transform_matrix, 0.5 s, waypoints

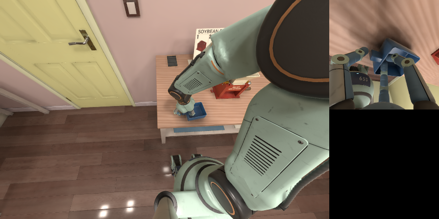R 311 58 45, 5 -30 -95, 15 -94 30, 32, tips 0 -49 147, 11 6 147, -10 6 147. Base. Camera 36 207 620, 46 -2 -89, -5 -100 0
matrix: 0.987 0.154 0.051 0.311 0.162 -0.940 -0.300 0.058 0.001 0.304 -0.953 0.045; gripper: 0.032; thumb: 0.000 -0.049 0.147; index: 0.011 0.006 0.147; middle: -0.010 0.006 0.147
base: 0.000 0.000 0.000

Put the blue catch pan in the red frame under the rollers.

matrix: 0.987 0.154 0.052 0.311 0.162 -0.940 -0.299 0.058 0.003 0.303 -0.953 0.043; gripper: 0.022; thumb: 0.000 -0.044 0.147; index: 0.006 0.003 0.147; middle: -0.006 0.004 0.147
